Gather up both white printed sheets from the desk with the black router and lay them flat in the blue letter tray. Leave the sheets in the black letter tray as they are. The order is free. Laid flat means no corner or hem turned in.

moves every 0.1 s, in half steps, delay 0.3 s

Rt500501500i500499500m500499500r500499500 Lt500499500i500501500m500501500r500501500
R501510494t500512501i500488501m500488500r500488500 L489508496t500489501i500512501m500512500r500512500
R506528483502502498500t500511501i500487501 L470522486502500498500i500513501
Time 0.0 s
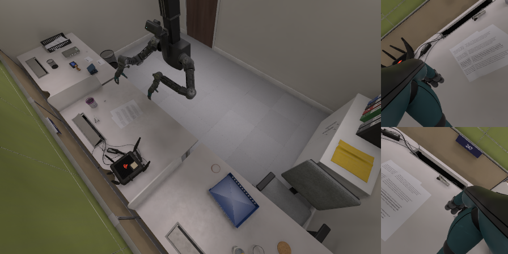C560 R310813578500600499431499428096t515488623i521606624m504606625r487607622e338819667 L400819530500600500569500573096t515512623i521394624m504394625r487393622e498802518

R510548471503506497500t500514501i500487501m500488500r500489500 L450538477t500485501i500513501m500512500r500512500
R512560462503506497500t500513500i500488500m500488500r500488500 L435548468504502499500t500487500i500512500m500512500r500512500
R513568458505506497500t500513500i500489500m500488500r500488500 L427554466505502497500t500487500i500511500m500512500r500512500
R515570456505506497500t500512500i500490500m500488500r500488500 L426558464503502497500t500488500i500510500m500512500r500512500
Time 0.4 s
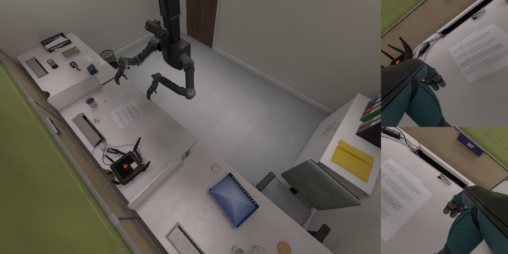C560 R311816576500600501430501429081t515499624i521593625m504596625r487596622e339820666 L396822528501600501569499573082t515502624i521407625m504405625r488404622e496802518

R515570456503508497500t500505500i500498500m500499500r500494500 L424558463502502498500t500494500i500502500m500501500r500506500
R515570456503508497500t501519497i500490499m500495499r500495500 L424558463502502498500t501480497i500510499m500505499r500505500
R515572458503508497500t500501500i500498500m500499500 L425558466502500498500t500498500i500503500m500502500
R513570458502506498500t501516497i500488498m500491499 L425560466503500497500t501483497i500513498m500509499e437504517
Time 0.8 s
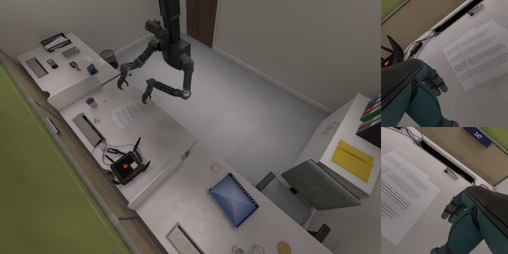C560 R314830567504600503427505432052t515513624i521580626m504581625r488582622e343823662 L381834521504600504570495572053t515487624i521420626m504419625r488418622e485807521

R513570460502506498500t499493501i500502500m500497500 L427564466503502497500t499508501i500498500m500502500e437502519
R513572460503506497500 L429566467502502498500e436504523
R511568466503506497500 L439564471e441508526
R510558471502506498500 L448556475502500500500e448502524
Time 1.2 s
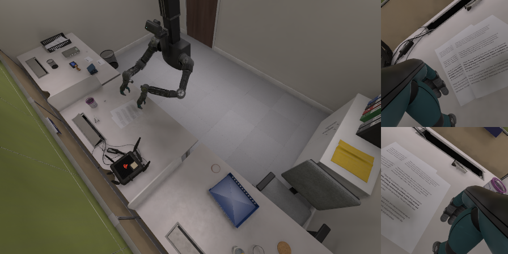C560 R317845558506600506423508436034t516525623i521572625m504577625r488578622e347826656 L366846514507600506570491571033t516474623i521429625m504424625r488422622e472809524

R507546477500504498500 L459546481
R506536483500502498500 L468534485500500500500
R504520491 L482522490
R501508496 L493508496500500500500
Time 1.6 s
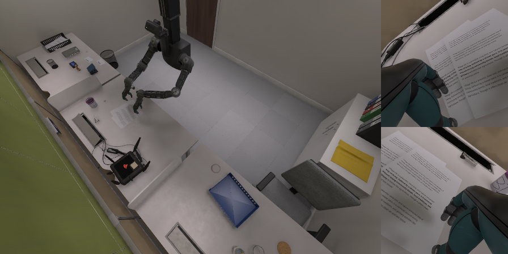C560 R319859551509599508421512440045t514517624i521577625m504577625r488578622e352827650 L354859509508599509570488570046t515484624i521423625m504423625r488422622e459809529

L500502500
hold
hold
R502510500 L500510500
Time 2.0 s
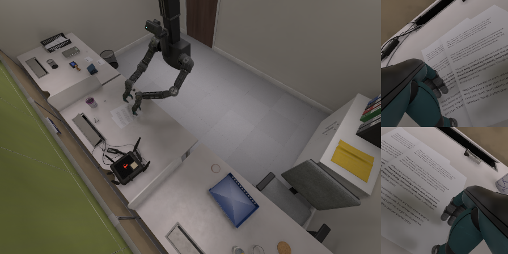C560 R319862549510599508421512440045t514516624i521577625m504577625r488578622e353828648 L351862507509599509570488570046t515484624i521423625m504423625r488422622e454809532

R502526498 L500524500
R502532498 L500532502
R502526498 L500526502
R500514498 L500516500
hold
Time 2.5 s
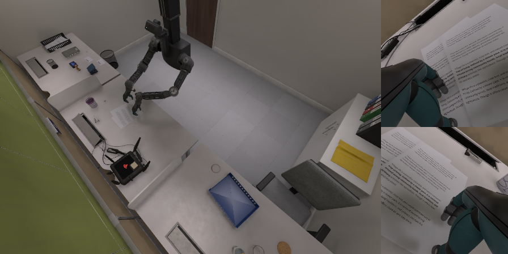C560 R319865549510599507421512440045t514516624i521577625m504577625r488578622e354828648 L351865507509599509570488570046t515484624i521423625m504423625r488422622e454810533

hold
R500500500
L500500500
R500504500 L500504500
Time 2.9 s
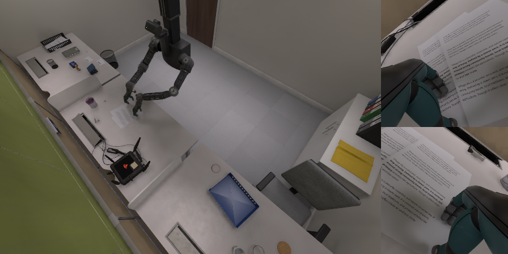C560 R320868549510599508421512440045t514516624i521577625m504577625r488578622e355829648 L351868507509599509570488570046t515484624i521423625m504423625r488422622e454811534

R500508500 L500510500
R500510500 L500510500
hold
hold
L500502500
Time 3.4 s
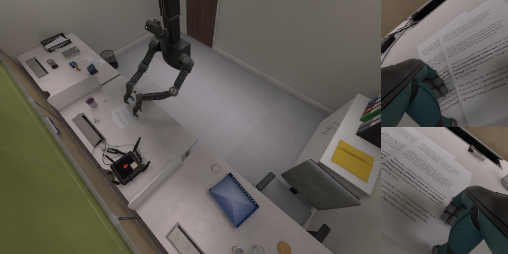C560 R320869549510599507421512440045t514516624i521577625m504577625r488578622e355829648 L351870507509599509570488570046t515484624i521423625m504423625r488422622e454811534

R500508500 L500506500
R500512500 L500510500
R502514502i500502501 L502510500
Rm500501501 L503510503
Ri500505501m500502501 Li500497501m500499501
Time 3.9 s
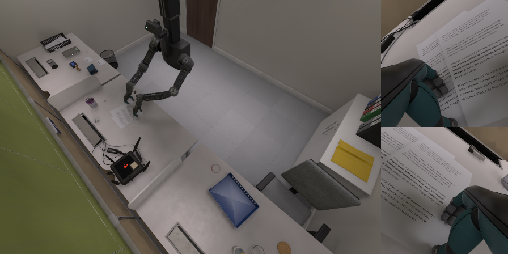C560 R319870549509599507421512440045t514516624i521576625m504577625r488578622e355829648 L350870507508599509570488570046t515484624i521423625m504423625r488422622e454812534

hold
Ri501506501 Li500496501
R505512507i501507501m500503501 L507510504m500498501
R503512523 L523510505i501495501
R501512543i501508501m500503501 L545510508i501495501m500498501
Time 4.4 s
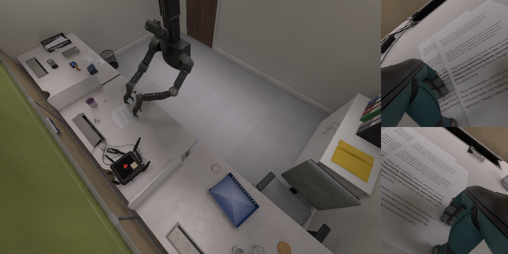C560 R319870548509599506421511440044t514516624i521574625m504576625r488578622e355829648 L350870507508599508570489570045t515484624i521425625m504424625r488422622e454812534

R497512571 L574512509
R497514589503498497500 L591512513503498497500i500498500
R497514600505496497500e485514591 L601514513503496497500
R497516602505496497500i499499500m500499500 L603514514i500500499
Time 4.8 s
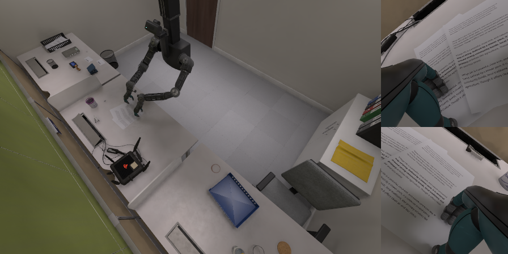C560 R319869553509599506421510440048t514516624i522580626m504579626r488578622e355831652 L355870507507599508571489570048t515484624i521421626m504422626r488422622e458813533

R495516601i499498500 L603512514i500501500m500501500e596500481
R497516602505498495500i499497500m500498500 L605512516503498497500e596494483
R497516602505498495500i499497500 L605512514i500501500
R497516600505496497500i499497500 L601512513503496497500i500502500m499500500
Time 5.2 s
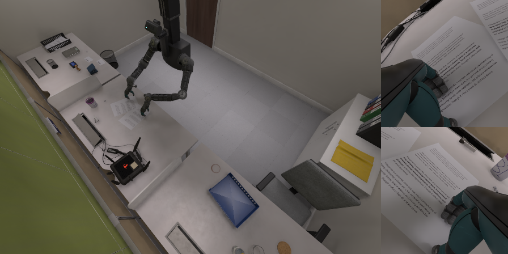C560 R317869571508600506422510438049t514516624i522582626m504579626r488578622e352834669 L374870509507599508570490571048t515484624i521420625m504422625r488422622e477816528

R498516587i499497500 L587512514
R500516569i499497500m499500500 L569512513i499501500
R502516541 L543512509
Ri499497500
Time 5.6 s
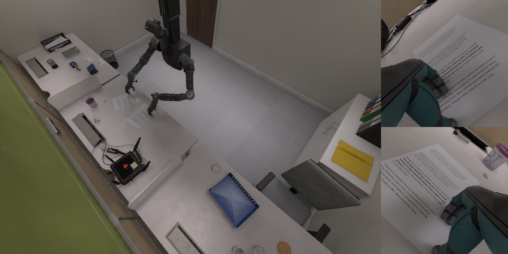C560 R316869590507600506424509436047t514516624i522579626m504577626r488578622e352834688 L393870511506600507568490572047t515484624i521422625m504423625r488422622e496815525

Rm500501500
R506516509i499498500 Li500501501
Ri499498500m501501500
Rm501501500 Lm501499501
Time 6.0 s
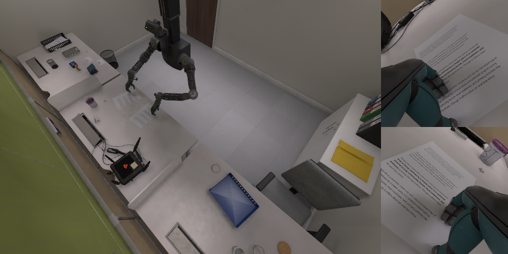C560 R315869595508600506424509436046t514516624i521578625m503576625r488578622e352832696 L399870511506600508568490572046t515484624i521423625m503423625r488422622e504813525

L509512506
Rm500501500
hold
Rm500501500
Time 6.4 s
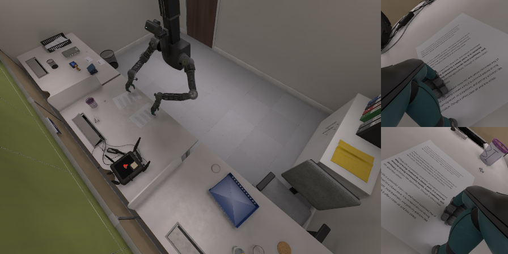C560 R315869595508600506424510436046t514516624i521577625m504577625r488578622e352832696 L399870511506600508568490572046t515484624i521423626m504423625r488422622e504813525

Lm500499500
R511514517505498497500 L516512512i499500499
R518512532505494497500m500501501 L530512523503502497500
R530512551505488497500 L549512539
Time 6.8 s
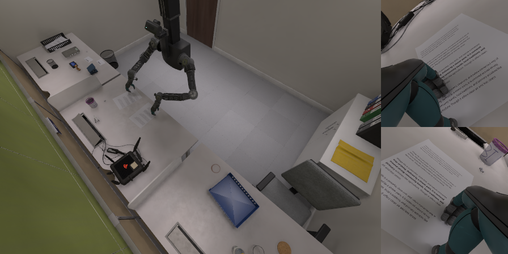C560 R315869595508600506424510436046t514516624i521577625m504577625r488578622e352832696 L399870511507599508568490572046t515484624i521423626m504423626r488422622e504813525

R542512570503482497500 L568510555503504497500
R545512577503480497500 L577510561503506497500
R542512572505482497500i500499501 L570510556503506497500
R530512551505488497500 L551510539
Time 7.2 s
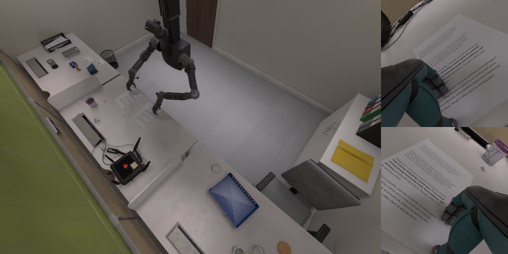C560 R318869602507599507428510431046t514516624i521577625m504577625r488578622e352831702 L405870516507599508569490571047t515484624i521422625m504423625r488422622e509812525

R517512526 L526510520i500501501
hold
Ri500497500m500499500
hold
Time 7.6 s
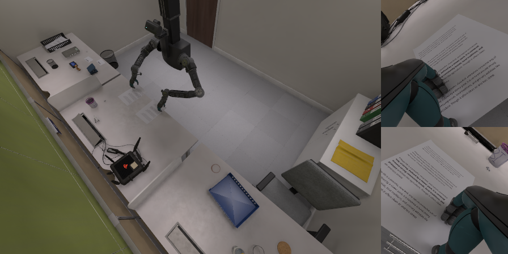C560 R325869613506600508436510424047t514516624i521578626m504578626r488578622e354824717 L416870524507599507572490569047t515484624i521422625m504423625r488422622e520808527

Ri500497499m500499499
hold
hold
hold
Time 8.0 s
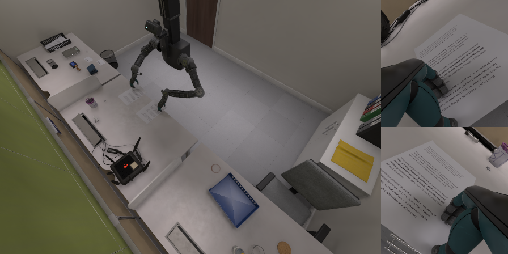C560 R325869613506600508436510424047t514516624i521578626m504578626r488578622e354823717 L416870524507599507571490569047t515484624i521423626m504423625r488422622e521807527

R509500508500500498500i501498500 L509500508500500498500
R512490511498500502500 L510490512498500502500e509488498
R524484513488500510500i501500500 L511482525487500512500e520486502
R532484513478502518500i500502500 L511480537479498520500
R541490517473504523500 L512488548477498524500m500501500
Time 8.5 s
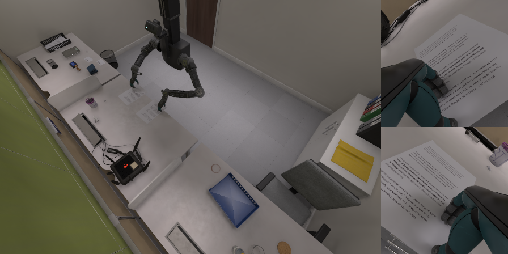C560 R325869613507599508436510424045t514516624i521576625m504577625r488578622e354823718 L417870525508599507571489569047t515484624i521423626m504422625r488422622e521807527

R545496518473504523500 L514496550474498525500
R545502511473504523500 L510500547474498525500
R542506507472504525500 L505502544474498525500
R542510503472504525500 L502508541474498527500
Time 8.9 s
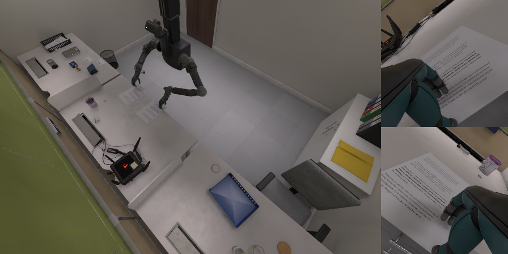C560 R331866615496600495435493425046t514516624i521577625m504577625r488578622e360821727 L418866531496600495571506570047t515484624i521423626m504422625r488422622e526806529

R543512501472504525500 L500512541474498527500
R540514496472502525500 L496516538474496525500
R534516493472502525500 L493518531472496525500
R526516491472504525500e659528472 L490518527472498525500e489542530
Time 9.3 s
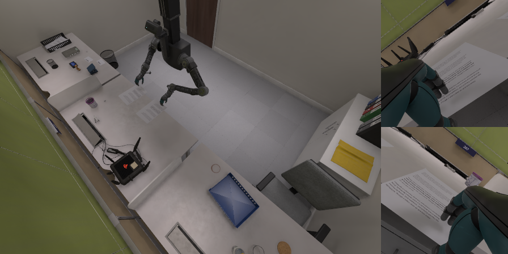C560 R339866616478595476436468430046t514516624i521577625m504577625r488578622e379824735 L419867540477595477567532567046t515484624i521423626m504423625r488422622e530811534

R523516488472504525500e670524448 L492518521475498523500e486536526
R515508489477502522500e653518432 L493514513480500518500
R506504489485500515500e628510427 L494510507487500512500
R504508493492500509500e606504424 L493506503490500508500
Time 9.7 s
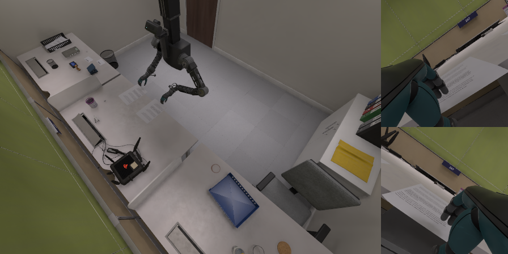C560 R345869615462583459442444440046t514516624i521577625m504577625r488578622e408830734 L417870546462583460557556560046t515484624i521423626m504423625r488422622e530820542

R506518491498500502500e526504475 L493506503492498509500
R508522491500502500500e417506546 L497508503492498509500
R500510500496502507500e337496586 L494508507492500507500
R496506509486502516500e336488572 L489510506490500510500
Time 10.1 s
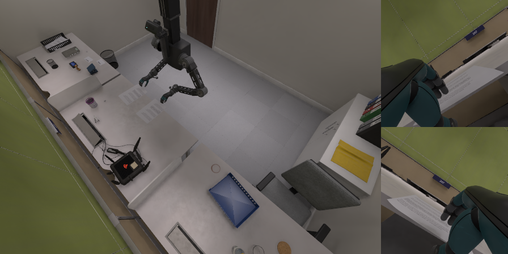C560 R347871613452573451449431448046t514516624i521577625m504577625r488578622e435833719 L416871548454574451551568553046t515484624i521423626m504423625r488422622e528825545

R502510500479502522500e384496529 L487516501482498517500
R508518490475502523500e430512493 L492520500477498522500
R509518486477500522500 L493518503477500520500
R504512489483500515500 L491514504483500515500
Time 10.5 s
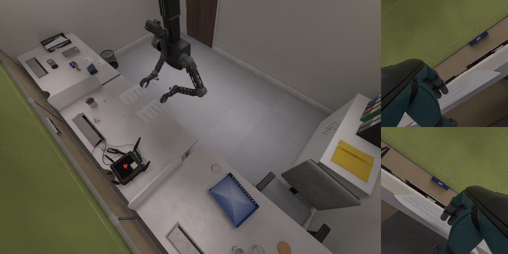C560 R348873613448568449452427451046t514516624i521577625m504577625r488578622e412832731 L414873549449567446546574549046t515484624i521423626m504423625r488422622e526827547

R501506496492500507500
R500502498498500502500
hold
hold
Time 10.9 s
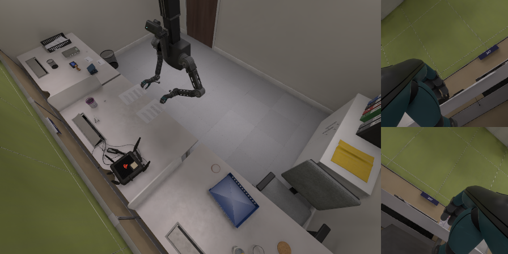C560 R349876610439551440464414464046t514516624i521577625m504577625r488578622e400835729 L412876549442551437535586537046t515484624i521423626m504423625r488422622e522833551

R484498486t501505500i500496500m500496500r500495500 L485498485t500495500i500506500m500505500r500505500
R471496473 L472498469
R466494466i500496500m500496500r500495500 L469496465i500507500m500505500r500505500
R472496469t500504500i500496500m500496500r500495500 L476496470t500496500i500507500m500505500r500505500
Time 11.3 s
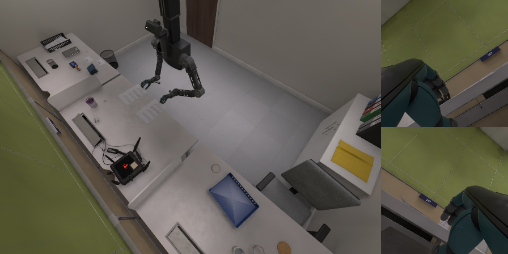C560 R349876610438550439464413465046t514516624i521577625m504577625r488578622e400835728 L412876549441550436534587537046t515484624i521423626m504423625r488422622e521833551

R487496485t500504500i500496500m500496500r500495500 L487494485t500496500i500507500m500505500r500505500
R497494497t500504500i500496500m500496500r500495500 L497492497t500496500i500507500m500505500r500505500
R502490502t500504500i500496500m500496500r500495500 L500490500t500496500i500507500m500505500r500505500
R500490500t500504500i500496500m500496500r500495500 L500492500t500496500i500507500m500505500r500505500
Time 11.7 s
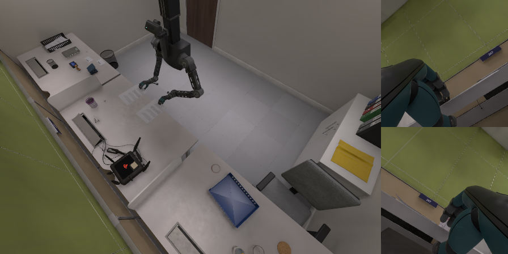C560 R343875604438550439464413465036t515521624i521572625m504572625r488572622e398838724 L407875543441550436534587537034t515479624i521431626m504429625r488428622e518833550

R500492500t500504500i500496500m500496500r500494500 L500492500t500496500i500507499m500506500r500505500
R500492500t500504500i500496500m500496500r500494500 L500492500t500495500i500507499m500506500r500505500
Rt500504500i500496500m500496500r500494500 Lt500495500i500507500m500506500r500505500
Rt500504500i500496500m500496500r500494500 Lt500495500m500506500r500505500
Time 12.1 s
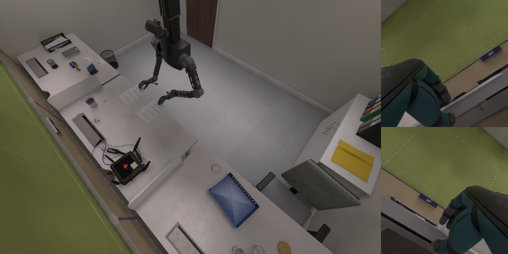C560 R342873604438550439464413465026t515526624i521567625m504567625r488566622e398838724 L406873542442550436534586537022t515474624i521440626m504436626r488434622e519833549

Rt500504500i500496500m500496500r500494500 Lt500495500i500506499m500506500r500505500
Rt500505500i500496500m500496500r500494500 Lt500495500i500506498m500506500r500505500
Rt500505500i500496500m500496500r500494500 Lt500495500m500506500r500505500
Rt499505500i500496500m500496500r500494500 Lt500495500m500506499r500506500
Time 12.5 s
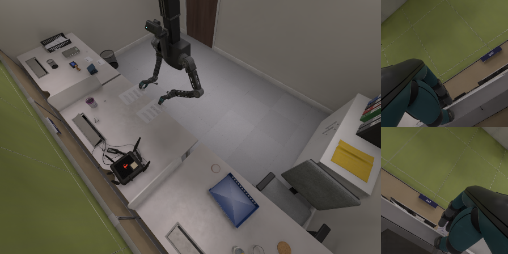C560 R343872604438550439464413465016t515531624i521562625m504562625r488558622e398838724 L406872542442550436534586537009t515469624i521448626m504443626r488441622e519833549

Rt499505500i500496500m500496500r500494500 Lt500494500m500505500r500506500
Rt500505500i500496500m500496500 Lt500493500r500506500
Rt500505500i500496500m500496500 Lt500492499
Rt500506500i500495500m500496500 Lt500493499i500501500m500502499
